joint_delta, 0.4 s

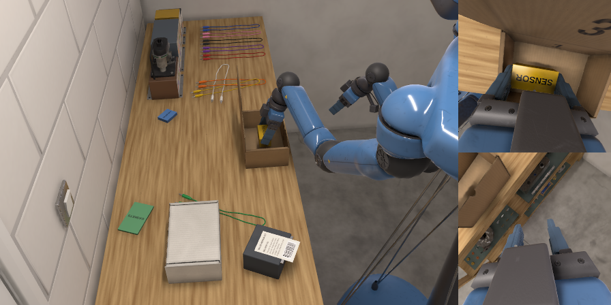R joints 15 0 135 8 -102 -11, 481 -289 999, 56 0 -83, 0 -100 0, 48. L joints -32 43 66 -20 -102 68, 636 -43 964, 27 23 -93, 66 -75 0, 79. Torso joints 685. Base. Camera -127 1034 2056, 49 -56 -67, -78 -62 -5

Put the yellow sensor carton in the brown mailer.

L501488418504590532498 B500500500
